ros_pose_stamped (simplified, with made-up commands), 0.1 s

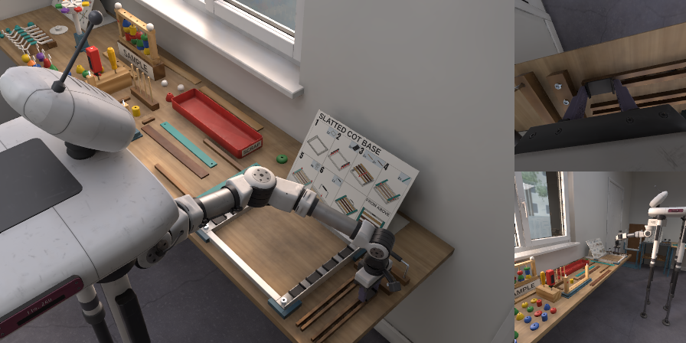R 765 -297 29, 1 -1 -100, -100 -1 -1, 48. Base. Camera -52 -725 1310, 48 55 -68, 75 -66 0
pose: {position: {x: 0.7646, y: -0.2966, z: 0.0290}, orientation: {x: -0.710, y: 0.704, z: -0.005, w: 0.000}}
gripper: {position: 0.0481}
base: {forward: 0.0000, left: 0.0000, turn_left: 0.000}

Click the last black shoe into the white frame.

pose: {position: {x: 0.7644, y: -0.2968, z: 0.0291}, orientation: {x: -0.710, y: 0.704, z: -0.005, w: 0.000}}
gripper: {position: 0.0364}
